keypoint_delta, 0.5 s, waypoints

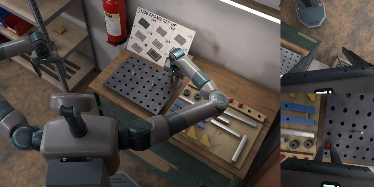R 171 1448 1056, 0 100 0, -82 0 58, 23. L -512 1272 1006, 0 100 0, -100 0 -2, 128. Base. Camera 1510, -2 82 56, 100 2 0

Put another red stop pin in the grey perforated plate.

R500504500481500513519501486 L500500500500500500500500500 B500500500
